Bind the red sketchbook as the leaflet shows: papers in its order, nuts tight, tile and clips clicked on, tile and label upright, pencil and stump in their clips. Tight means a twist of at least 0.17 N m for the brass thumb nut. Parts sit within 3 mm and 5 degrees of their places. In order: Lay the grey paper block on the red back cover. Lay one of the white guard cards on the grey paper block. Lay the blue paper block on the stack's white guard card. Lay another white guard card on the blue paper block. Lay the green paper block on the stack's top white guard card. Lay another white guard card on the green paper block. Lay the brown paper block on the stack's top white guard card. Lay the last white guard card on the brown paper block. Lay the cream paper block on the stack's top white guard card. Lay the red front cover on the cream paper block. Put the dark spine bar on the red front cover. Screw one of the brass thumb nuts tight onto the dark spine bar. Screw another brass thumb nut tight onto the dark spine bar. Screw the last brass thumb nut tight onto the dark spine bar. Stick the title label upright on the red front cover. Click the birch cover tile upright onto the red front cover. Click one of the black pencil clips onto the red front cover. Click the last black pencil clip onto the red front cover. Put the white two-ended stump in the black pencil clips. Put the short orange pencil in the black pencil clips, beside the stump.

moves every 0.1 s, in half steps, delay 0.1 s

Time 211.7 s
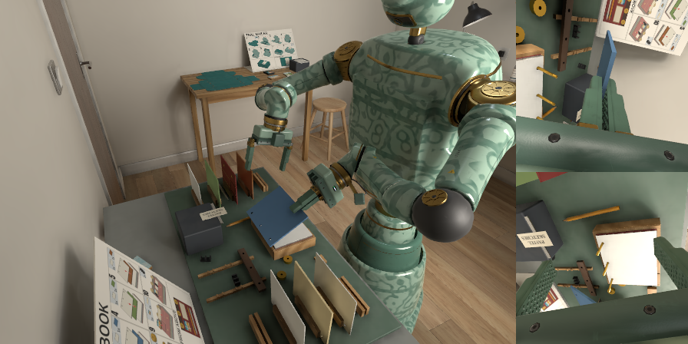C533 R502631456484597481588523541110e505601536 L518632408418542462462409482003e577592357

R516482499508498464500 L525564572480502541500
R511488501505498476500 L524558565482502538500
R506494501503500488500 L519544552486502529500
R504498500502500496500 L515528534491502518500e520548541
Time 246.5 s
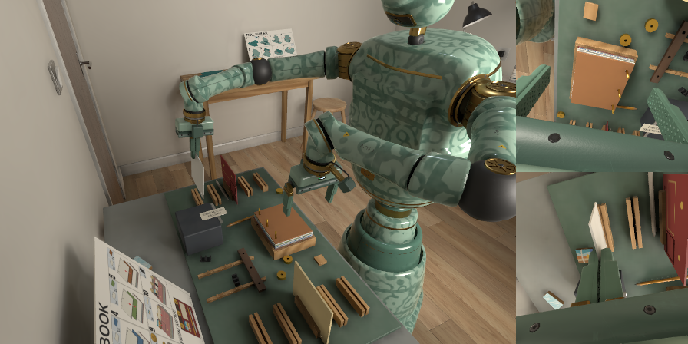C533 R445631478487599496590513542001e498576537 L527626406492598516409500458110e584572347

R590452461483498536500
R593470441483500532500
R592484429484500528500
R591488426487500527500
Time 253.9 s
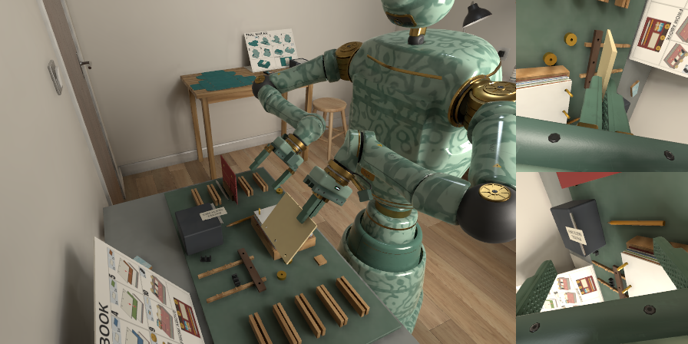C533 R498640457433568469561574529110e502593537 L521629398438573472433432470003e588582347

R506472496515496447500 L502536565480500546500e456584563
R517474497514496449500 L506542561477500547500e474596567
R521476497515496447500 L508546562477500547500e487602574
R521474497515496447500 L508546562480500546500e496594576
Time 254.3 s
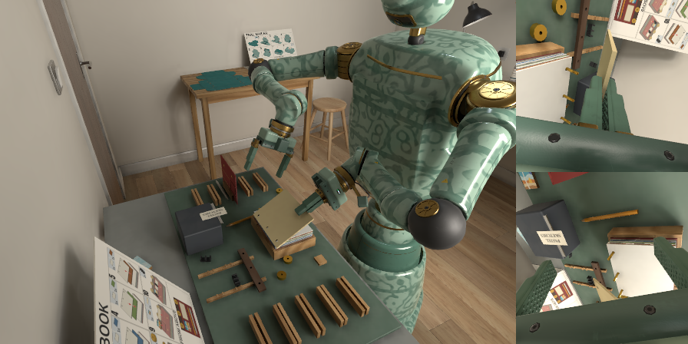C533 R500634456470593477585537538110e498577539 L522639414416538461465408484003e577605364

R521474497513496451500 L511544556480500541500e503580572
R519476498511496454500 L511540550482502538500e511568565
R516482499508496464500 L508530539486502529500e516554550
R512488499507498477500 L505520527491500518500e517538533
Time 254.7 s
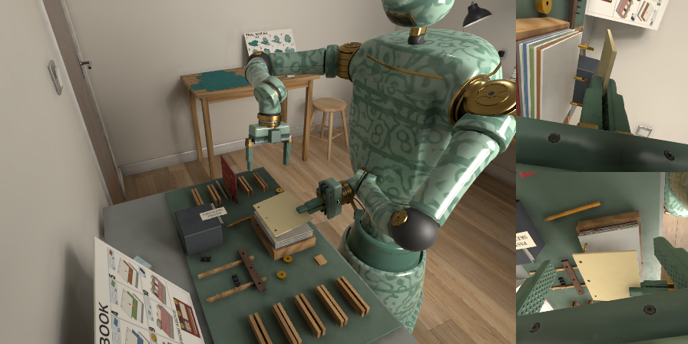C533 R504628456503599485591504542110e498572537 L524647425409508459493400496003e579621379

R506494501503498488500 L503510512496500509500
hold
hold
hold
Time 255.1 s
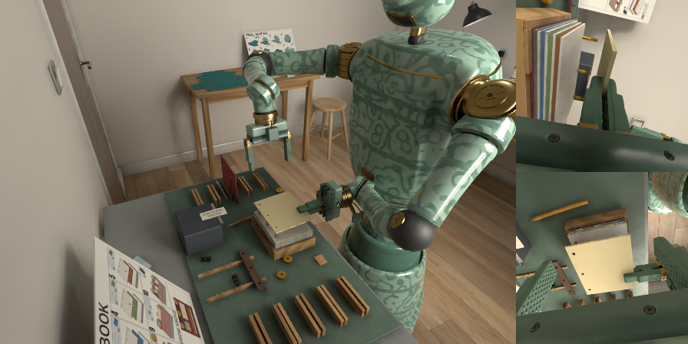C533 R505628456508599486590499543110e497572536 L524648427409504459496400498003e581623381

hold
hold
L501500498
R502500501
L501500498
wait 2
R488502512502500501460 L502504501
R472506526505500503460 L501510503501502503500
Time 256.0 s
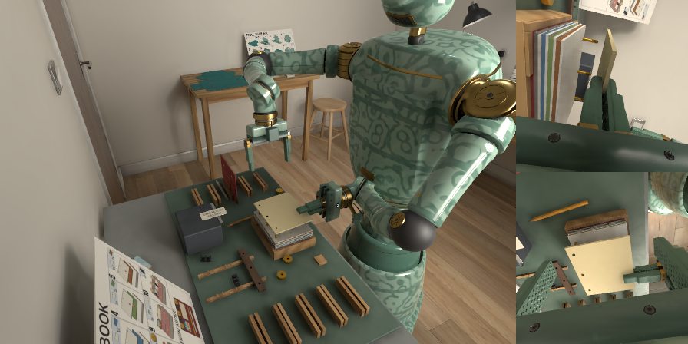C533 R505628456508599486590499543110e497572536 L524648426409504459496400498003e581623381

R453510542507502503460 L498510504
R435512555509502504460 L499508502500500500500
R424516565511500505460 L500506500
R419518572513500506487 L500504500
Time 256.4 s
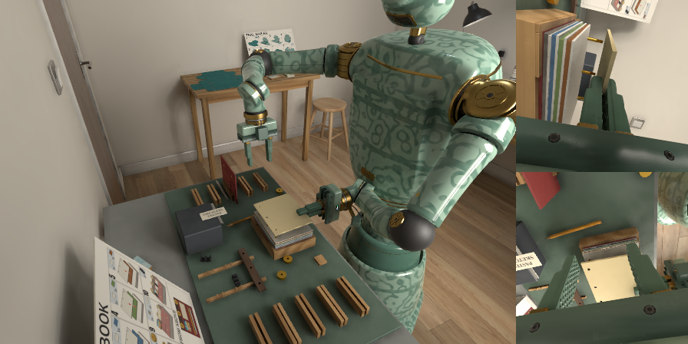C533 R493630466506600492591498542029e499572544 L524651427409504459497400498003e581623381

R417518575513500506500 L502504501
R418520573513500506500 L502504501
R427526567508500506500 L502506501
R438532559505500504500 L500508500
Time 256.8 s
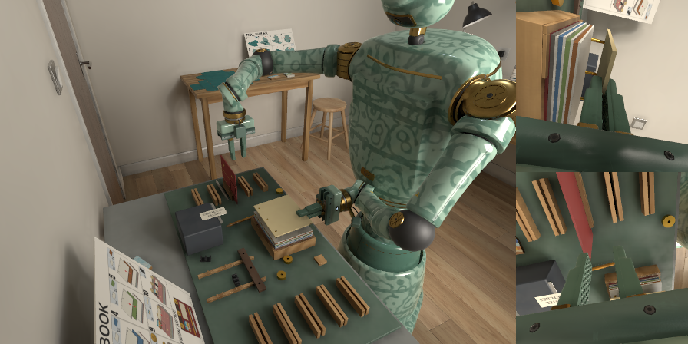C533 R477634480503600500591497542026e501573549 L524652427409504459497400498003e581624382

R457528543
R473520529
R487508514
hold
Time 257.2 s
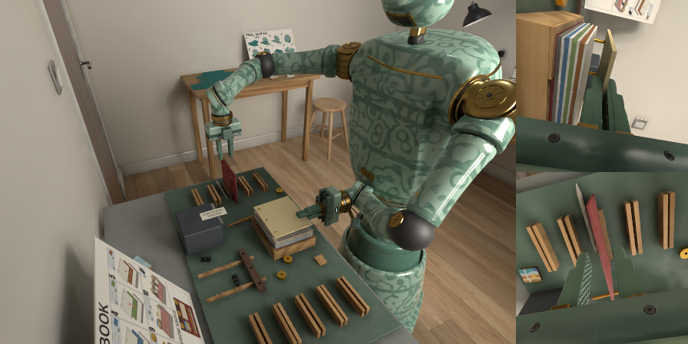C533 R467640490502600502591498542026e502577552 L524653427409504459497400498003e581624382

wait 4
R501498498
hold
hold
hold
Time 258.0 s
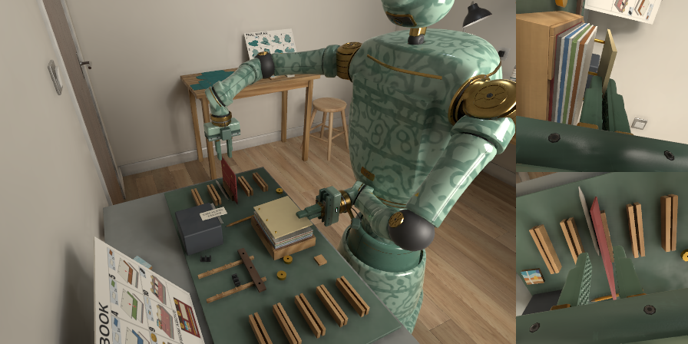C533 R467640491501600502591498542026e502577552 L524653427409504459497400498003e581624382

R502518501 L502500501502500496500
R499538502 L502500501503500493500
R499544502 L500500500504500491500
R499538502500500500492 L498500499504500491500
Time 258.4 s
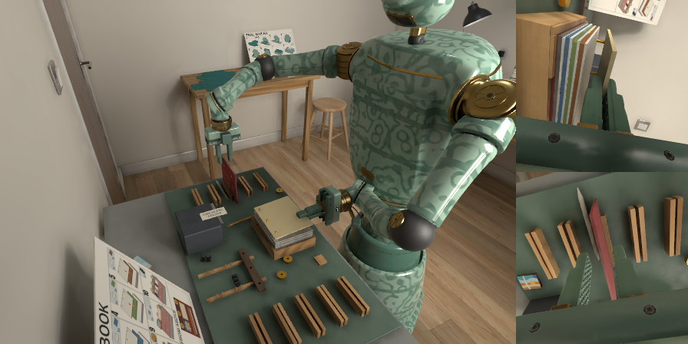C533 R467647491502600502591498542026e502580552 L524653427409509459492400496003e581623381

R500522500 L500500500504500491500
R502506501501500503479 L500500500503500493511
L501498498502500496500
R500498500500500500500 L503498499501500498500
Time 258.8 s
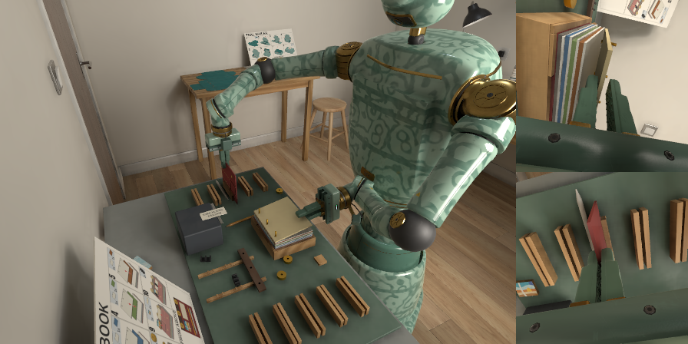C533 R467650491500600502591499542002e503581552 L523653427410515460487401494014e581622380

hold
R501496498
R502484501 L516498499
R503468499 L533496496
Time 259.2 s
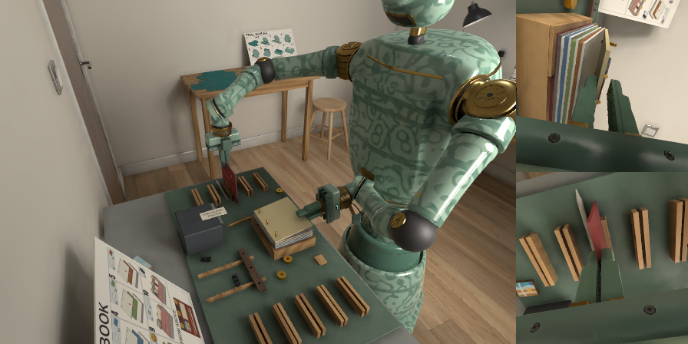C533 R467649491501600502591498542002e503581551 L524653427410515460487401493014e581622380

R506450492 L546494487
R514442480499500502500 L552492472
R533454460492500516500 L547484454
R552470443484500532500 L533474441501500498526
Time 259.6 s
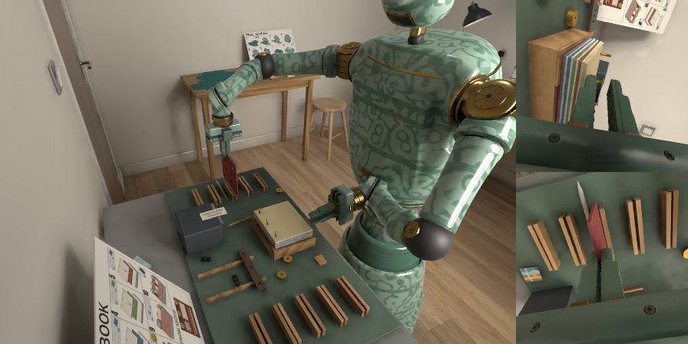C533 R468639488498600501591501542002e502577552 L534652422410515460486401493014e587624376

R565478434480500541500 L498470439508498484500
R570478429479498543500 L466468441515498465500
R569478427479498543500 L451466441519500456500
R568476424479500543500 L452464443521500452540
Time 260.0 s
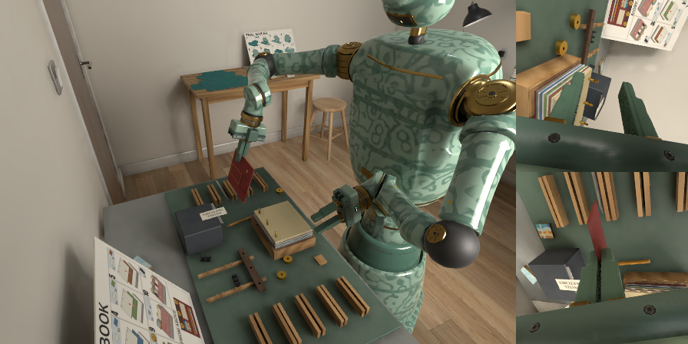C533 R484634471463592485583539540002e502578552 L530644407416538462465408484040e589609358

R569478422478500545500 L461464452524500451540e486392447
R564486427478500545500 L472468466525500452540e490396455
R559506438478500545500 L483470481527502453500
R553524450478500545500 L492472494529504454500
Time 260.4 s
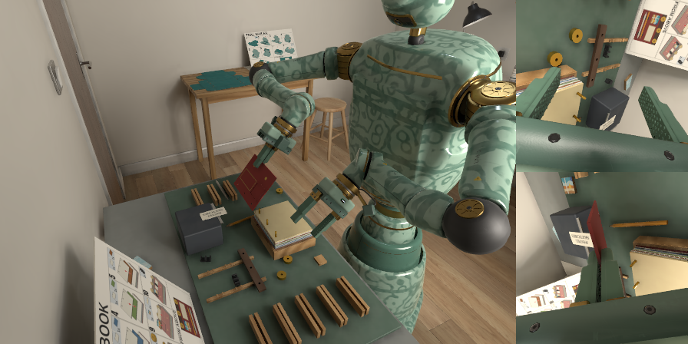C533 R496631457438574473566568532002e499582540 L523638400432568471439426471104e587591350

R551538458478500545500 L502472505530504457500
R549544464478500545500e536596435 L508474515530504457500
R550548466480500546500e547594440 L513476520531504455500
R551548469480500546500e555590447 L514474518531504455500
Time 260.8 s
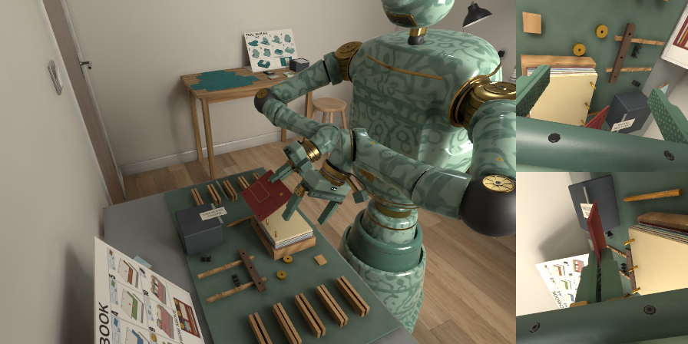C533 R509640446416539462535592518002e506606521 L524632402462592493416463460110e587576346

R549544473481500544500e558578453 L512474517529504458500
R544540474483500539500e559568464 L512476517527504462500
R534530481487500527500e550554480 L509482513521504470500
R524520487491500518500e537538491 L507488508514502480500
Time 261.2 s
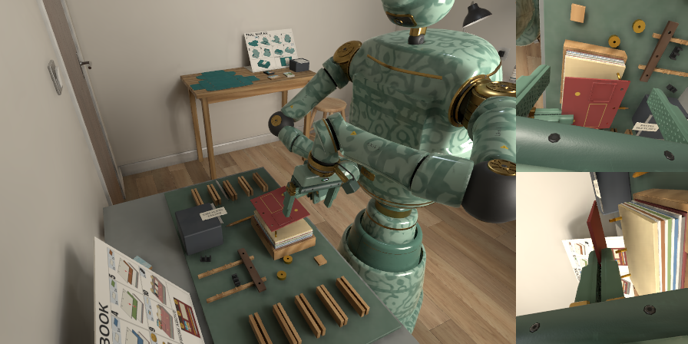C533 R518648441409509458507600505002e519621513 L526627405488598513409495458110e585571347

R512510494497500510500 L505494504507500490500
hold
R499500502500498500500
R499500502 L500500500
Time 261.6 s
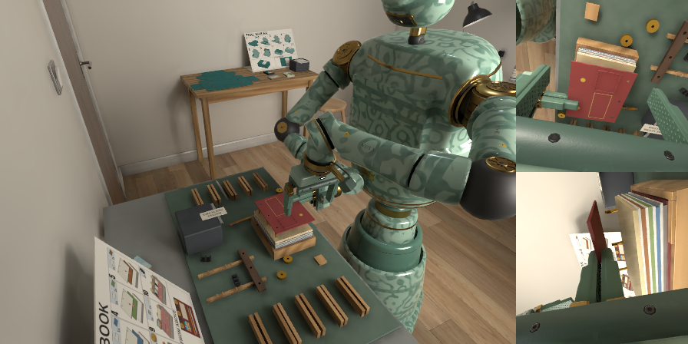C533 R520649440409504458503600503002e521623512 L527626406493598516409500458110e584571347

hold
hold
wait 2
R499500502
hold
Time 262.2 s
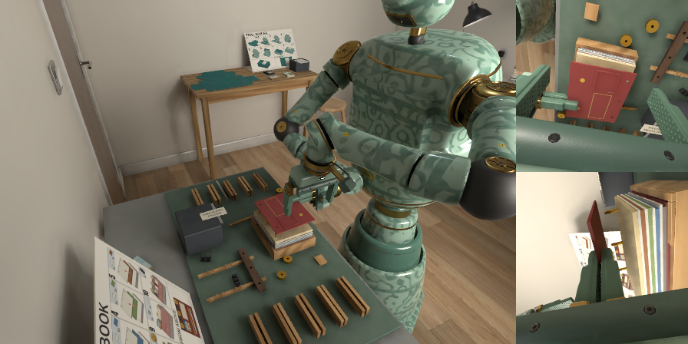C533 R520649440410504458503600503002e521623512 L527626406493598516409500458110e584571347

hold
hold
R499506497499500502500
R497510496
R499510497499500502500
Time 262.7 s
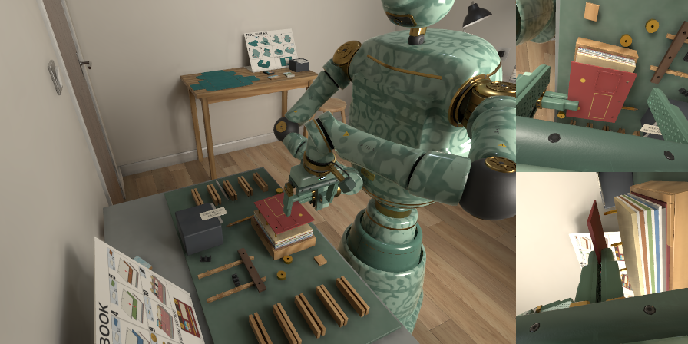C533 R519650440410503458502600503002e521624512 L527626406493598516409500458110e584571347

R500508500
R502506501
R500504500
R500504500
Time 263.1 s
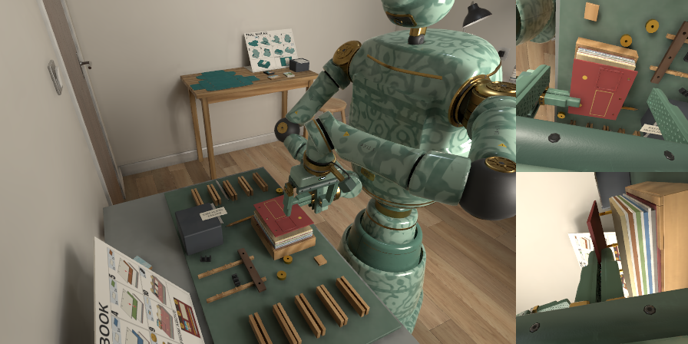C533 R519652439410503458502600503002e522624512 L527626406493598516409500458110e584571347

R503504499
R503506499
R500506500
R499504502
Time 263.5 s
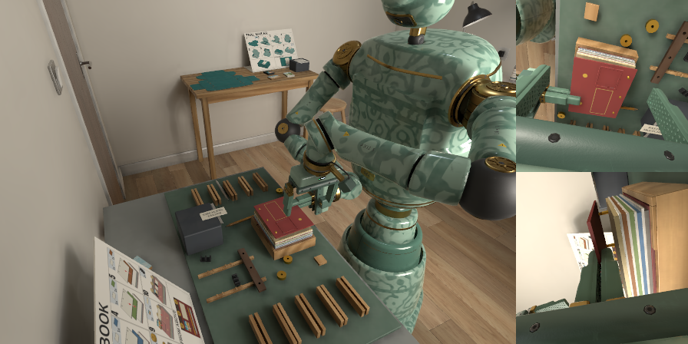C533 R519653439409503458502600503002e522624511 L527626406493598516409500458110e584571347

hold
hold
hold
R500498500502500496500
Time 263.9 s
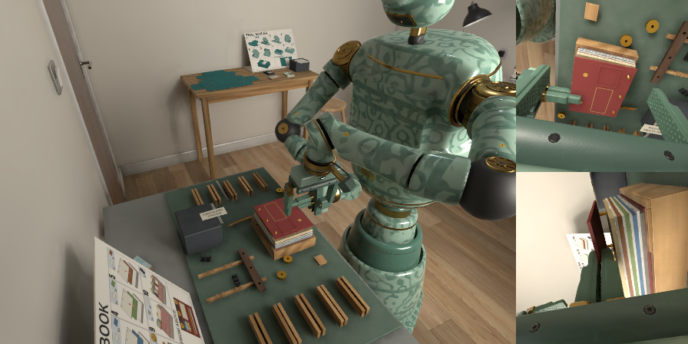C533 R519654439410503458502600503002e522624511 L527626406493598516409500458110e584571347

R500498500503500493500
R502496501503500490500
R502496501503500490500
R500496500504500491500
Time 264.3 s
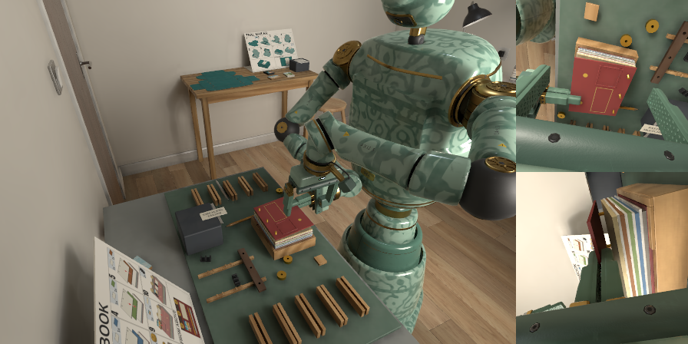C533 R519653439410510458508600505002e521623512 L527626406493598516409500458110e584571347

R500498500503500493512
R500498500502500496500
hold
hold
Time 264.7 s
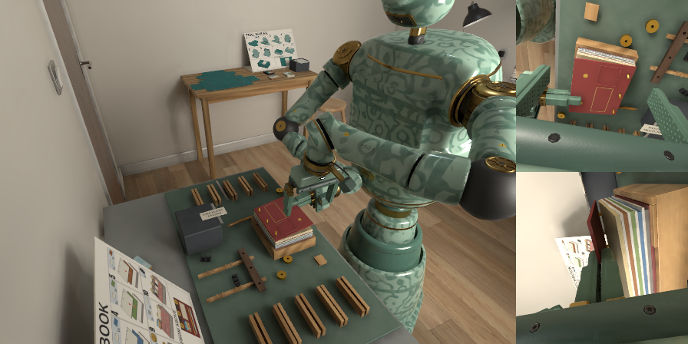C533 R519653439410514458512599507002e520623512 L527626406493598516409500458110e584571347

hold
hold
R504498502
R512496512
